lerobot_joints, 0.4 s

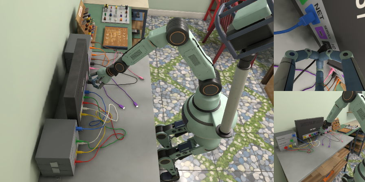R joints 8 23 108 20 -5 32, 610 -101 77, 67 -14 -72, 32 -83 46, 1, tips 0 -9 134, 5 3 131, -8 6 134. Torso joints 171. Base. Camera 481 932 1123, -9 -68 -73, -100 4 9
{"j1.pos": 8.0, "j2.pos": 23.0, "j3.pos": 107.8, "j4.pos": 19.9, "j5.pos": -5.4, "j6.pos": 32.3, "grip.pos": 0, "thumb_x.pos": 0.0, "thumb_y.pos": -8.9, "thumb_z.pos": 133.7, "index_x.pos": 4.9, "index_y.pos": 3.2, "index_z.pos": 131.0, "middle_x.pos": -8.1, "middle_y.pos": 5.8, "middle_z.pos": 134.0, "t1.pos": 170.9, "forward.pos": 0.0, "left.pos": 0.0, "turn_left.pos": 0.0}

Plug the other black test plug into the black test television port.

{"j1.pos": 7.9, "j2.pos": 23.5, "j3.pos": 107.0, "j4.pos": 22.0, "j5.pos": -5.2, "j6.pos": 30.3, "grip.pos": 0, "thumb_x.pos": 0.0, "thumb_y.pos": 1.0, "thumb_z.pos": 126.7, "index_x.pos": -3.7, "index_y.pos": -1.9, "index_z.pos": 124.4, "middle_x.pos": 4.8, "middle_y.pos": -2.3, "middle_z.pos": 123.5, "t1.pos": 170.9, "forward.pos": 0.1, "left.pos": 0.0, "turn_left.pos": 0.0}
